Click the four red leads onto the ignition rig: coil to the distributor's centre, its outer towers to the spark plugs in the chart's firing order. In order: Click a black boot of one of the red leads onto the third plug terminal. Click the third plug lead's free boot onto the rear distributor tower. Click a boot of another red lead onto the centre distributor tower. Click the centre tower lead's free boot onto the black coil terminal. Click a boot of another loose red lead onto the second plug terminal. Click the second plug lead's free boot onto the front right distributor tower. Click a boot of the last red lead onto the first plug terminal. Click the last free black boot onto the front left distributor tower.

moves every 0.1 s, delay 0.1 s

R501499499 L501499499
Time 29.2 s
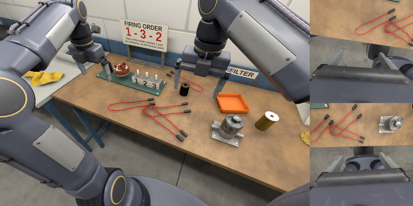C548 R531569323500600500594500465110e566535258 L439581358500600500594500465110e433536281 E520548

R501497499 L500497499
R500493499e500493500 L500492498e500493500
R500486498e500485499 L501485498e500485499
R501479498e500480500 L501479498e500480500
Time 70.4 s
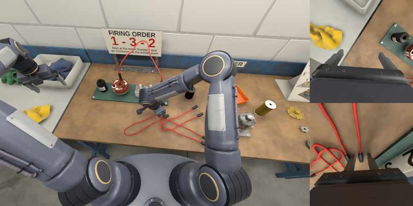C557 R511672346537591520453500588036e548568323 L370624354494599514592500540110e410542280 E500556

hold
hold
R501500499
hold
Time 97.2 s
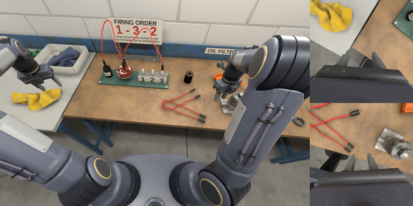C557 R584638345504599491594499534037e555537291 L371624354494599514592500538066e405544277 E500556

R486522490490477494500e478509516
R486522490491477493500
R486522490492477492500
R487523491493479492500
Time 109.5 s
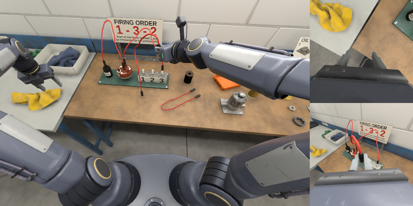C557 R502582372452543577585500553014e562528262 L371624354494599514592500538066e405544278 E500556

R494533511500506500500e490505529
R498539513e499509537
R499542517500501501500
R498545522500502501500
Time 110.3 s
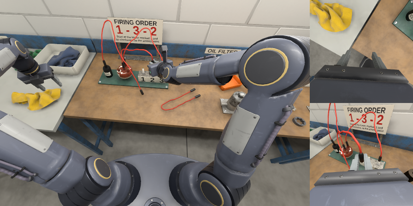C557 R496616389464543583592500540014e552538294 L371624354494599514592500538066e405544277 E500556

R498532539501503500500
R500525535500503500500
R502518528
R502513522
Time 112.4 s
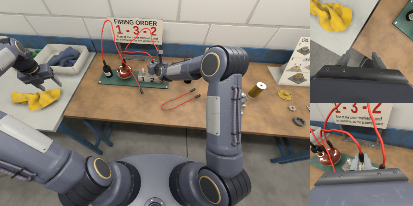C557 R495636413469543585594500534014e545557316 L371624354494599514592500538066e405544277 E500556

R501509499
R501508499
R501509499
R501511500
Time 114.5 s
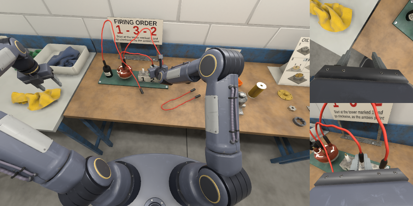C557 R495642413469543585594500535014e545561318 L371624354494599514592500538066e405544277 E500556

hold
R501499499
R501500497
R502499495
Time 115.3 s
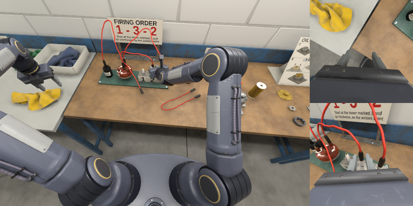C557 R497641410469542585594500535025e547558317 L371624354494599514592500538066e405544277 E500556

R510486469490497496511
R507491466484496493500
R500499467479495491500
R489511472476494490500
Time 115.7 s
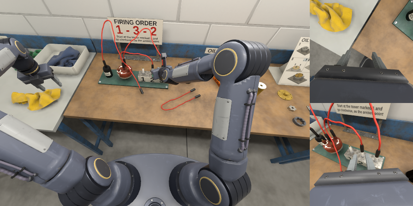C557 R500636400468553579593500538025e547547306 L371624354494599514592500538066e405544277 E500556

R480520477476494489500
R473527480476494487500
R471531481477494487500
R473533483479495488500
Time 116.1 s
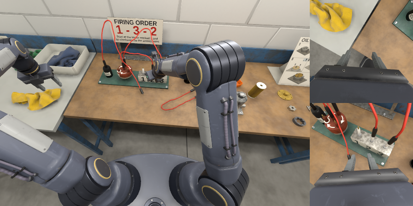C557 R494642389473580553589500546036e526547300 L371624354494599514592500538066e405544277 E500556

R475533486481495489500
R481528491486496492500
R487524495491497495500
R494516498496499498500
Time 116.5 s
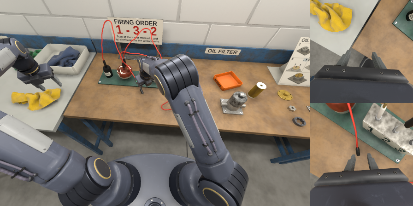C557 R482656383485596525585500553036e511560306 L371624354494599514592500538066e405544277 E500556

R498510500
R500504500500500500500
hold
R500499499
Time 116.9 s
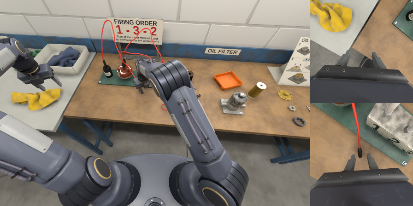C557 R479663383488597519584500554036e509564308 L371624354494599514592500538066e405543277 E500556

hold
hold
R499503501498501499500
R497509502495502498500
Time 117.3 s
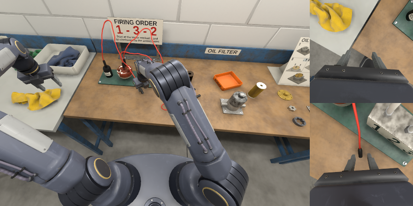C557 R479663383488597519584500554036e509564308 L371624354494599514592500538066e405544277 E500556

R496515503495502497500
R496518503496502497500
R497514503
R499508502
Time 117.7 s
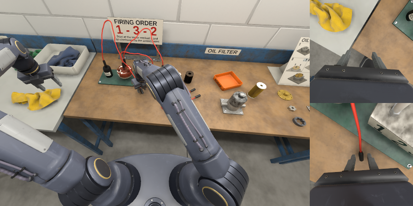C557 R477667384492599513585500552036e506573312 L371624354494599514592500538066e405543277 E500556

R500503500
Re497503500
R501499499
R501499499500500500464
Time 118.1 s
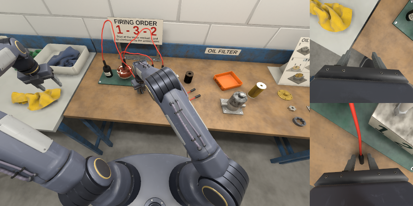C557 R477671385493599512586500551036e505575313 L371624354494599514592500538066e405543277 E500556

hold
hold
hold
hold
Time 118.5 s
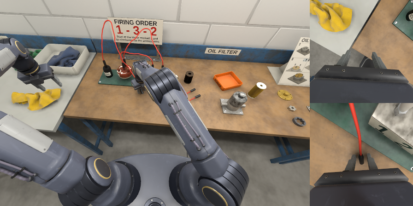C557 R477671385493599512586500551026e505575313 L371624354494599514592500538066e405544277 E500556

hold
hold
hold
R501495499
R501491499
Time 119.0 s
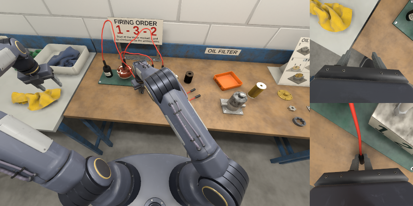C557 R477671385493599512586500551014e505575313 L371624354494599514592500538066e405544277 E500556

R500486499501497501500
R500483499502494502500
R499480499503490503500
R498478499505485504500
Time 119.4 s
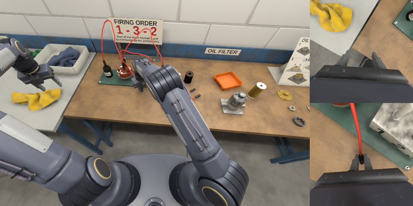C557 R476665385490599514583500556014e507572312 L371624354494599514592500538066e405544277 E500556

R497479500506481506500
R497479500506479507500
R497479500506478508500
R496478500507478509500
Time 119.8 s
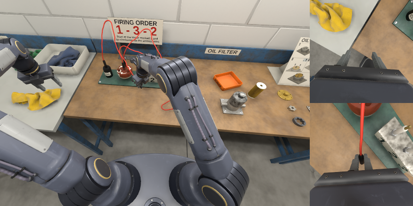C557 R475656385477596517563501577014e514564311 L371624354494599514592500538066e405544277 E500556

R495476500507480511500
R492472501507481513500
R488472502507485515500e527495506
R483471505507490516500e523498505
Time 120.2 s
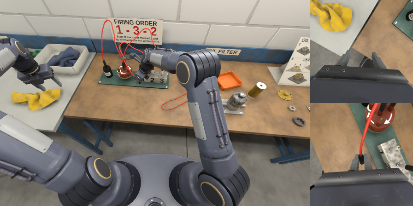C557 R471646386457589517538500592014e527559313 L371624354494599514592500538066e405544277 E500556

R478473507507499517500
R477476508507507517500
R478480508507514515500
R480482508507518513500
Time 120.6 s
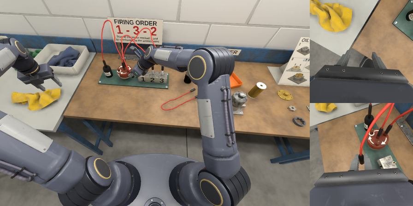C557 R463637389439576525537500593014e536557314 L371624354494599514592500538066e405544277 E500556

R484487508506520511500
R489490509506522509500
R494495512507523507500
R496498514507523506500
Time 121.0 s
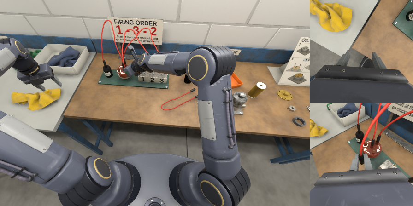C557 R455631394440561552566500575014e534554311 L371624354494599514592500538066e405544277 E500556

R498500515507524506500
R500501516507524505500
R501502515507523504500
R501502516507522503500e447516481
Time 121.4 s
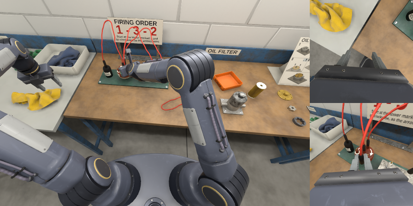C557 R454631400455551573585500552014e521555307 L371624354494599514592500538066e405544277 E500556

R501503518506519502500e453521485
R502505519505514501500e464525493
R503507519503508501500
R503507518502504501500
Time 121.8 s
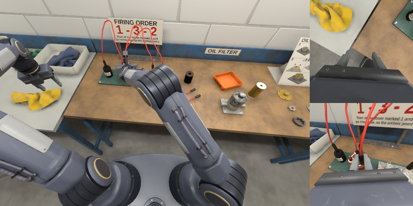C557 R455633408476544587596500527014e502563301 L371624354494599514592500538066e405544277 E500556

R503505513
R501503507
R501500503500500500500
hold
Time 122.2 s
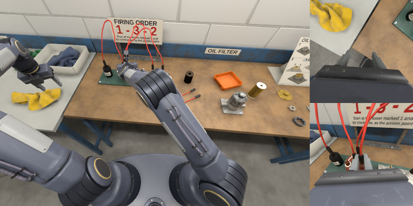C557 R455636414479542588597500523014e500568304 L371624354494599514592500538066e405543277 E500556

hold
hold
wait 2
R501502498
R500504498
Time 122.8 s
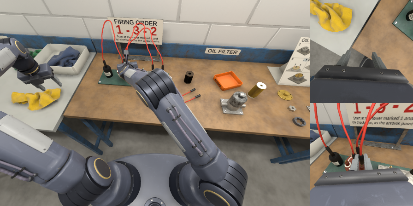C557 R455636414479542588597500523014e500569304 L371624354494599514592500538066e405543277 E500556

R500507498
R500508499501500500500
R500508499
R500508499
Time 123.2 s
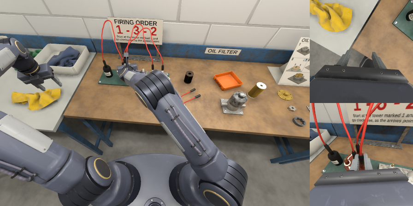C557 R455639414479542588597500523014e499571305 L371624354494599514592500538066e405543277 E500556

R501509498
R502513498
R502517498
R502520498
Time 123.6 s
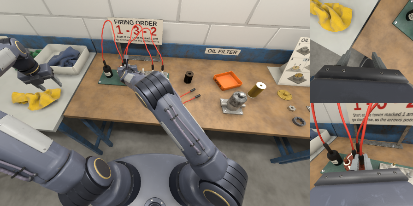C557 R454641415479539589597500523014e498572307 L371624354494599514592500538066e405544278 E500556

R502523499
R502525499
hold
hold
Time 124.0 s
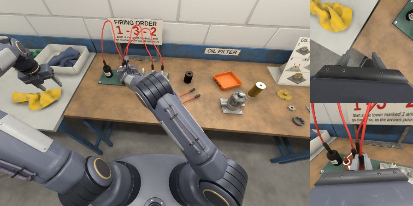C557 R454642415479538590597500523014e498574308 L371624355494599514592500538066e405544279 E500556

hold
R502515498
R502510498
R502504498
R501499498
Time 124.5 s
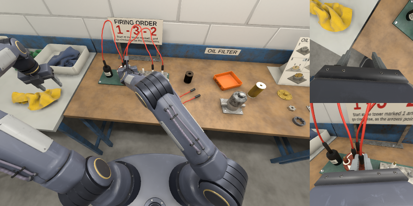C557 R454642415479539590597500523014e498573307 L371624355494599514592500538066e405544278 E500556

R501498498
hold
hold
hold
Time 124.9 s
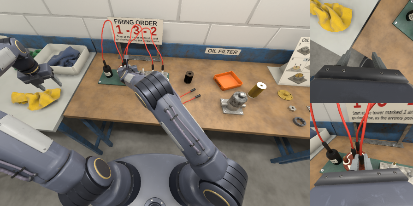C557 R454642414479541589597500523014e498573306 L371624354494599514592500538066e405544277 E500556

hold
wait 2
R502498498500500500511
R502499498
hold
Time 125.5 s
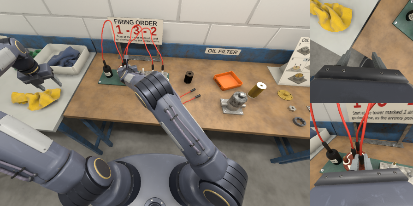C557 R454642414479541589597500523014e498573306 L371624354494599514592500538066e405543277 E500556

R502501498
hold
R502500498
R503498495
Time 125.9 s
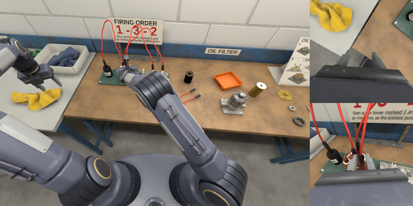C557 R454642414479541589597500523025e498573306 L371624354494599514592500538066e405543277 E500556

R503496491
R504493485499499500500
R505491479498498500500
R508488475496494499500
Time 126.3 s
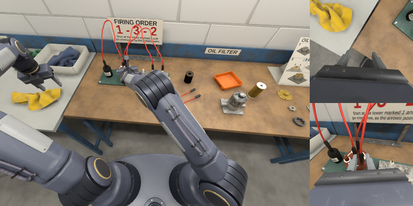C557 R455641411479542588597500524025e499569304 L371624354494599514592500538066e405543277 E500556

R510487472494489498500
R515489473491484496500
R521492477489480495511
R529497483488477493500
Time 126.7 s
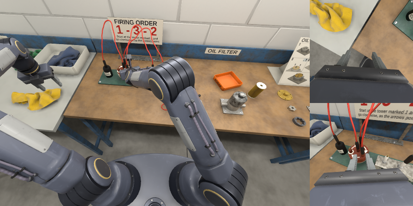C557 R459636400467550580592499538025e512556303 L371624354494599514592500538066e405543277 E500556

R536499487487475492500
R540502490488475490500
R543502492488475489500
R543503493489475488500
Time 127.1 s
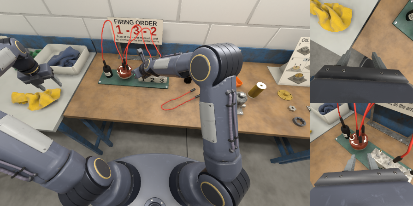C557 R470635394452565559577499564036e537550308 L371624354494599514592500538066e405544277 E500556

R545503492490475487500
R546504492491476486500
R546503492492477485500
R547504492494478484500e503508508
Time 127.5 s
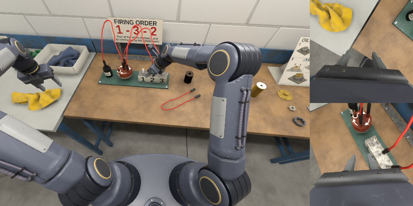C557 R491637391450583526545499589036e548552311 L371624354494599514592500538066e405544277 E500556

R548504491495478483500e500507506
R549504491496478482500e500506505
R551503492498479481500
R553504491499479481500
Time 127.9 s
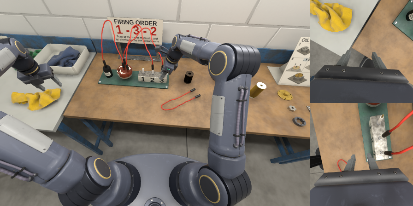C557 R511639387468595505513499599036e549555314 L371624354494599514592500538066e405544277 E500556

R554504491500480480500
R555507492502481479500
R554510495504482479500
R554516499506482479500
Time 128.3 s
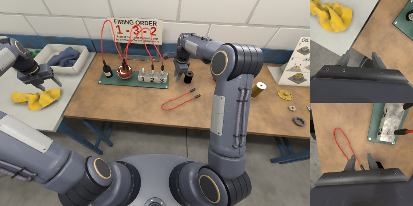C557 R534641384496600500483500598036e550553312 L371624354494599514592500538066e405544277 E500556

R553523503507482479500
R547530507508484480500
R540534509508486482500e485510509
R530532507507490487500e484512510
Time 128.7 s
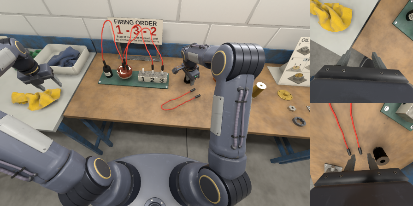C557 R556651386525596512458500591036e549553312 L371624354494599514592500538066e405544277 E500556

R520527504505494492500
R510519502503497496500
R503511500
R501505499
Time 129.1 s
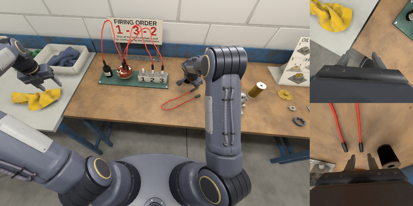C557 R565662388536591521448501586036e544557316 L371624354494599514592500538066e405544277 E500556

hold
hold
hold
R498505499
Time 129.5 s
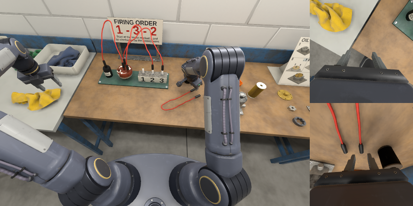C557 R565664388536591522448500586036e544558316 L371624354494599514592500538066e405544277 E500556

R497510499
R497516499501499500500
R498518499
R500514498
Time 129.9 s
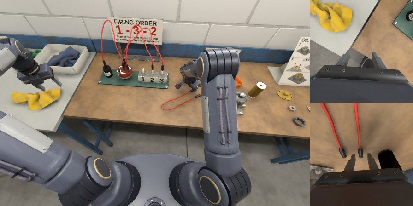C557 R564669388536590523448500585036e542560318 L371624354494599514592500538066e405544277 E500556

R501508499
R501503499
hold
hold
R501500499500500500464
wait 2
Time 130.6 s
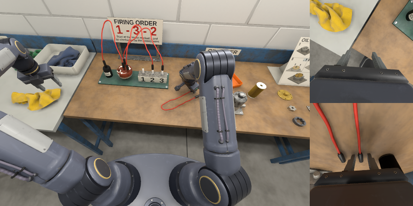C557 R564672388536590523448500585036e541563320 L371624354494599514592500538066e405544277 E500556

hold
hold
hold
hold
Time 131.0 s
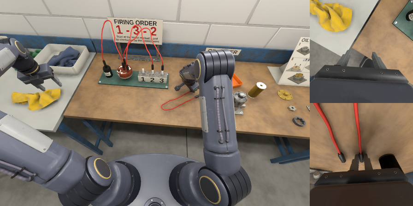C557 R564672388536590523448500585015e541563320 L371624354494599514592500538066e405544277 E500556

hold
R500496499
R500490499500500501500
R501481498498500503500
R501473496496500507500
R500467493492501512500
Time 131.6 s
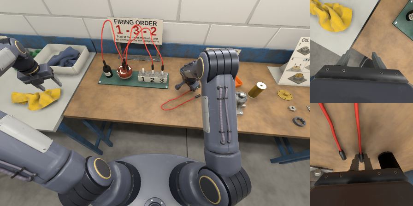C557 R564668388535591522448500585015e544560318 L371624354494599514592500538066e405544277 E500556

R500462490489501517500
R500460487487500522500
R499460485486500525500
R498460483485500526500
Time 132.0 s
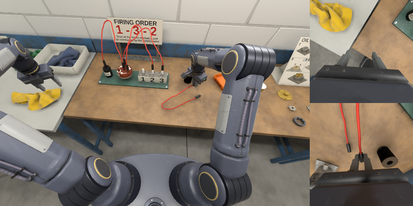C557 R563655385517598510448500586015e560554312 L371624354494599514592500538066e405544277 E500556

R498462482484501526500
R498464482485503526500
R498464482485505526500
R498463481486506526500
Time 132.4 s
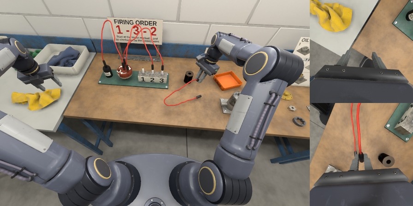C557 R562637377476596487450499587015e574556310 L371624354494599514592500538066e405544277 E500556

R497463481486506526500
R497463482487507526500
R498461481488507526500e518508497
R498459480489507525500
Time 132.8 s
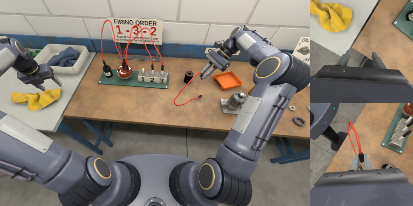C557 R561621370441576474459499591015e583560309 L371624354494599514592500538066e405544277 E500556

R497454480490508524500
R496450482493509519500
R493446484495510514500
R485449491498512507500
